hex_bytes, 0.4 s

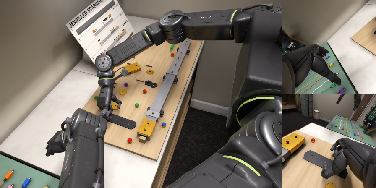R -119 687 566, 37 91 -18, -42 -1 -91, 31, tips 13 9 91, 13 69 92, 5 37 62, -8 33 56, -18 33 50. L -211 560 326, 0 100 0, 93 0 -37, 81, tips 13 10 103, 18 -89 104, 3 -90 105, -11 -90 102, -24 -88 86. Base. Camera 744, -2 71 70, 100 3 0

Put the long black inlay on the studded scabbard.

7F180582E8008008009DF800800800800800800800800800800800800800800800800800800800800800000800800800800800800800800800800800800800800800800800800
